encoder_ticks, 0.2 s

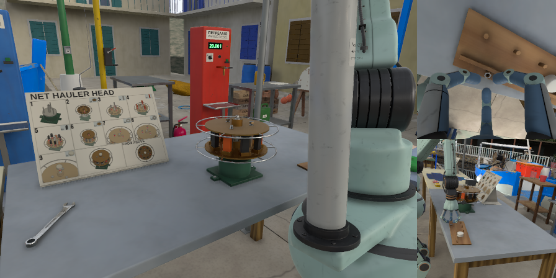R joints 57 31 127 36 18 11, 201 -324 32, 8 1 -100, -21 -98 -2, 25, tips 0 -20 132, 18 10 132, -18 10 133. Torso joints 275. Base. Camera -271 539 403, 78 -54 -31, -56 -83 2
2697,2406,3496,2455,2256,2175,25,0,-20,132,18,10,132,-18,10,133,275,0,0,2048

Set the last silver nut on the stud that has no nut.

2713,2408,3509,2557,2248,2160,25,0,-20,132,19,11,133,-17,10,133,275,0,0,2048
